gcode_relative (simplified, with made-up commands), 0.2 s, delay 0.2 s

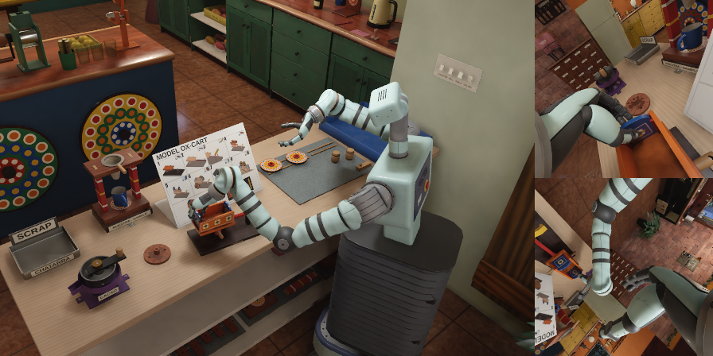R 436 164 1222, 88 31 -36, -41 88 -26, 72, tips 12 -3 104, 18 81 105, 4 81 106. L 639 412 947, 24 -7 -97, -45 -89 -5, 16, tips 12 -23 105, 18 -52 106, 3 -53 105. Base. Camera -151 1446 2088, 36 -72 -60, -88 -47 4

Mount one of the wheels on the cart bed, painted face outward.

T1 G91 G1 X0.0 Y0.0 Z0.0 A0.0 B0.0 C0.0 S72.2
T2 G91 G1 X-1.7 Y0.3 Z9.5 A0.0 B0.0 C0.0 S16.9
